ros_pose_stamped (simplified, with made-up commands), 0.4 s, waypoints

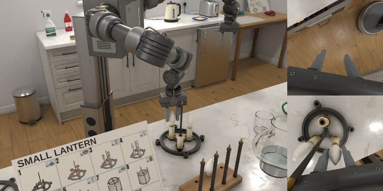R 395 -279 114, 0 0 -100, -90 -44 0, 36. L 589 402 271, 0 0 -100, -99 -13 0, 50. Base. Camera 582 -1282 759, -27 84 -46, 96 29 -2
right_pose: {position: {x: 0.3947, y: -0.2794, z: 0.1136}, orientation: {x: 0.848, y: -0.530, z: -0.002, w: 0.001}}
right_gripper: {position: 0.0361}
left_pose: {position: {x: 0.5891, y: 0.4021, z: 0.2710}, orientation: {x: 0.750, y: -0.661, z: -0.002, w: 0.000}}
left_gripper: {position: 0.0497}
base: {forward: 0.0000, left: 0.0000, turn_left: 0.000}

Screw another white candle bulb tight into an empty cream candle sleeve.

right_pose: {position: {x: 0.3951, y: -0.2801, z: 0.1451}, orientation: {x: 0.908, y: -0.420, z: 0.000, w: 0.002}}
left_pose: {position: {x: 0.5890, y: 0.4019, z: 0.2712}, orientation: {x: 0.750, y: -0.661, z: -0.002, w: 0.000}}
